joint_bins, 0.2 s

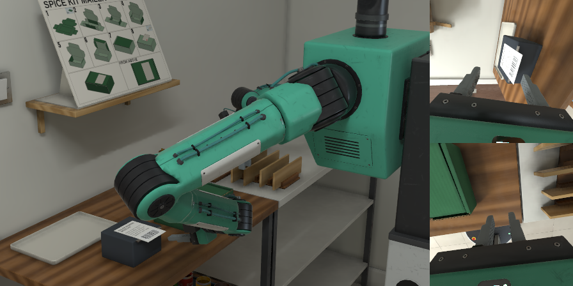R joints 51 46 -67 112 63 -94 60, 503 -213 944, -1 -1 -100, 1 -100 1, 26. L joints 58 60 -123 132 -43 -84 27, 443 266 946, 95 0 -30, -30 -1 -95, 76. Torso joints 757. Base. Camera -468 1474 1652, 51 -80 -31, -84 -54 1

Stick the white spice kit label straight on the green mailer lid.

128 128 128 128 128 128 128 61 118 121 128 113 109 121 137 84 128 128 128 128
